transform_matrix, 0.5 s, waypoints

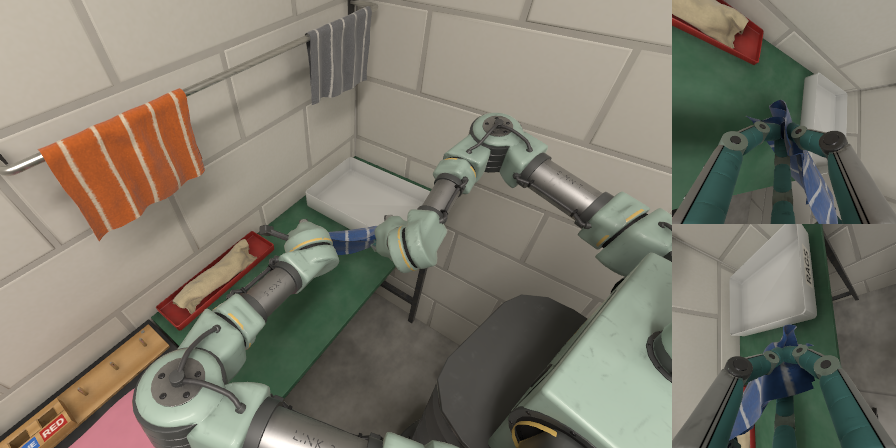R 507 -77 991, 62 -42 -67, -55 38 -74, 0, tips 0 -6 147, 6 1 146, -9 7 149. L 613 82 998, 66 -36 -67, 59 -31 75, 3, tips 0 9 147, 8 -6 146, -7 -7 148. Base. Camera 126 369 1625, 55 -43 -72, -64 -77 -3
right matrix: -0.563 -0.552 0.615 0.507 -0.827 0.378 -0.417 -0.077 -0.003 -0.743 -0.669 0.991; gripper: 0.000; thumb: 0.000 -0.006 0.147; index: 0.006 0.001 0.146; middle: -0.009 0.007 0.149
left matrix: 0.474 0.588 0.655 0.613 0.880 -0.311 -0.358 0.082 -0.007 0.747 -0.665 0.998; gripper: 0.003; thumb: 0.000 0.009 0.147; index: 0.008 -0.006 0.146; middle: -0.007 -0.007 0.148
base: 0.000 0.000 0.000

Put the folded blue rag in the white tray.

right matrix: -0.563 -0.551 0.615 0.507 -0.826 0.379 -0.417 -0.078 -0.004 -0.743 -0.669 0.991; gripper: 0.050; thumb: 0.000 0.026 0.122; index: -0.031 -0.018 0.108; middle: 0.033 -0.019 0.107
left matrix: 0.475 0.586 0.657 0.612 0.880 -0.317 -0.354 0.081 0.001 0.746 -0.666 0.999; gripper: 0.045; thumb: 0.000 -0.024 0.122; index: -0.027 0.016 0.111; middle: 0.032 0.018 0.107
base: 0.074 0.012 -0.291
